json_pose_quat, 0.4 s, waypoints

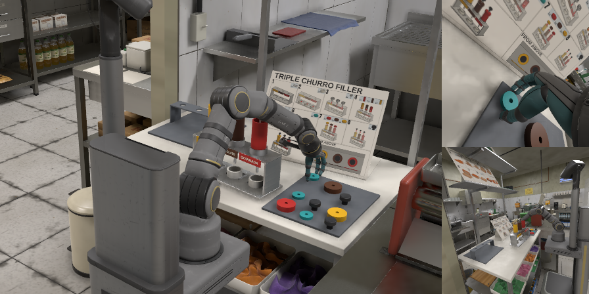R 613 -50 21, 0 1 -100, 100 -9 0, 49, tips 12 9 105, 20 70 106, 6 70 105. Base. Camera -981 -808 890, 74 53 -41, 59 -81 3
{"arm": {"position": [0.613, -0.050, 0.021], "rotation": [0.003, -0.740, -0.673, -0.001], "gripper": 0.049, "thumb": [0.012, 0.009, 0.105], "index": [0.020, 0.070, 0.106], "middle": [0.006, 0.070, 0.105]}, "base": [0.000, 0.000, 0.000]}

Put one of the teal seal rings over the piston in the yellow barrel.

{"arm": {"position": [0.613, -0.050, 0.019], "gripper": 0.031, "thumb": [0.012, 0.018, 0.105], "index": [0.020, 0.060, 0.106], "middle": [0.006, 0.059, 0.105]}}
